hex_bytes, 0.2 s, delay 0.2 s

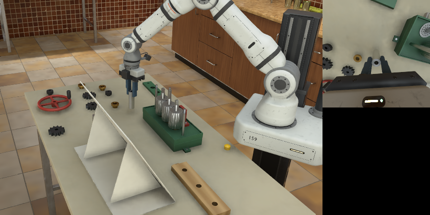R -103 682 1426, 0 100 0, 74 0 -67, 25. Base. Camera 776, 2 47 89, 100 -4 0

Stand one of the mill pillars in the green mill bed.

82C90B5F58018076DFFFF800800800
